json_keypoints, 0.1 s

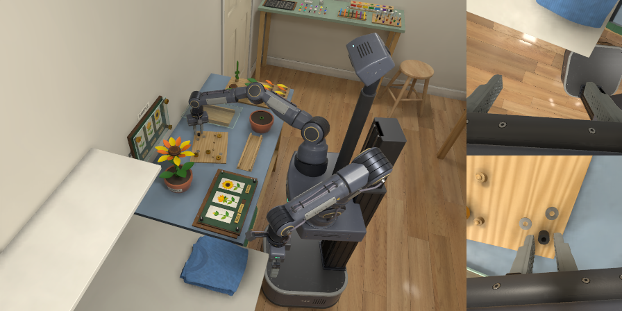R 642 -410 35, 0 0 -100, 93 36 0, 25. L 282 441 254, 0 0 -100, 0 -100 0, 110. Base. Camera 418 1011 1335, 1 -69 -72, -100 -4 2
{"right": {"points": [642.3, -409.8, 154.8, 620.9, -418.3, 34.9, 662.7, -402.2, 34.7]}, "left": {"points": [282.1, 441.0, 373.8, 281.8, 376.0, 253.8, 281.8, 506.0, 253.8]}, "base": [0.0, 0.0, 0.000]}

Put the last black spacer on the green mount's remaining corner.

{"right": {"points": [641.9, -409.2, 144.9, 620.7, -417.7, 25.0, 662.5, -401.5, 24.8]}, "left": {"points": [281.8, 441.0, 373.9, 281.6, 376.0, 253.9, 281.6, 506.0, 253.9]}}
